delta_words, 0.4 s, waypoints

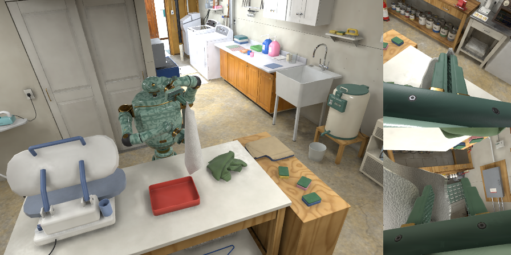R -62 927 1345, 80 43 -42, 47 0 88, 42. L -86 595 1286, 63 34 -69, -74 -1 -68, 3. Base. Camera 1162, -4 51 86, 100 8 0

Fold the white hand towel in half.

R down 1 tipaway 0 L right 0 tipaway 0 close 3 B500500500
